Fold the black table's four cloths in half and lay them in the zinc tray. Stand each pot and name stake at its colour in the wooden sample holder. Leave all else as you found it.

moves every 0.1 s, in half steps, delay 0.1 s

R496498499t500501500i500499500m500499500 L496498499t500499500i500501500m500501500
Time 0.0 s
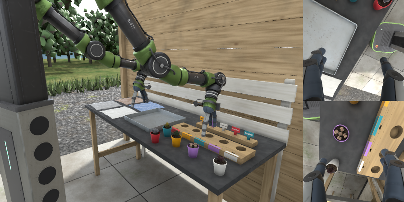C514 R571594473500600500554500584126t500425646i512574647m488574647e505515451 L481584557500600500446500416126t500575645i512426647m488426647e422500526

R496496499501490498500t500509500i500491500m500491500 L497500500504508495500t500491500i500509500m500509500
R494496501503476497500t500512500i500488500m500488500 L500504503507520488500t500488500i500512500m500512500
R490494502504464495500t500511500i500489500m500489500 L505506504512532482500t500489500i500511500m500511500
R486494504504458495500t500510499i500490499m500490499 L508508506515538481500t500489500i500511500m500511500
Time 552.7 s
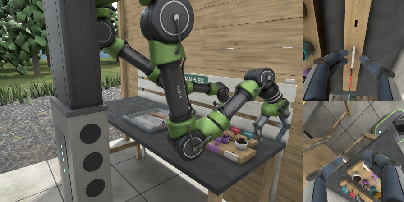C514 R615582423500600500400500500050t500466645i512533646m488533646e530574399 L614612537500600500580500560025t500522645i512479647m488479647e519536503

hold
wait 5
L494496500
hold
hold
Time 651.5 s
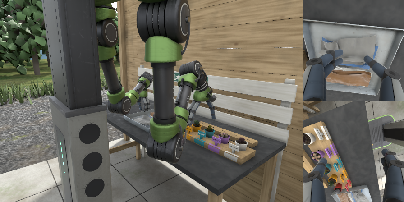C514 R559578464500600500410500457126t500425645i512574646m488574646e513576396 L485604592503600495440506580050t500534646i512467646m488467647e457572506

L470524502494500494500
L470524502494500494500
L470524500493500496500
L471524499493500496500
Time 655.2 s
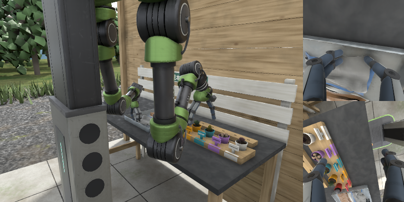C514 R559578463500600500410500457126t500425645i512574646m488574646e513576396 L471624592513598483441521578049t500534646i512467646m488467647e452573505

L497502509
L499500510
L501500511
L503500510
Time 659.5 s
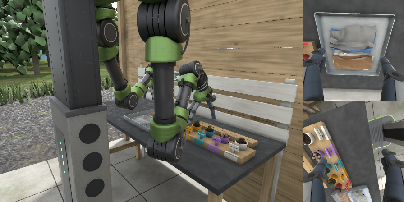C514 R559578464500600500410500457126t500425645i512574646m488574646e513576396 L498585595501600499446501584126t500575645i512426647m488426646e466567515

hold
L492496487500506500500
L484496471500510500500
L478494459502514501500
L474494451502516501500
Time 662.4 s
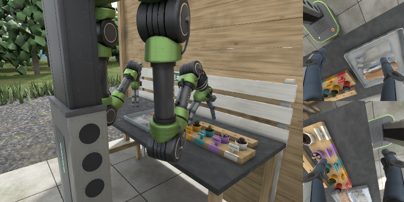C514 R559578463500600500410500457126t500425645i512574646m488574646e513576396 L476580554500600501493499600126t500575645i512426647m488426646e442576476

hold
hold
hold
hold
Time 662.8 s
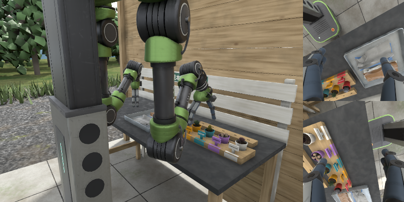C514 R559578463500600500410500457126t500425645i512574646m488574646e513576396 L476580554500600501492499600126t500575645i512426647m488426646e442576476

done
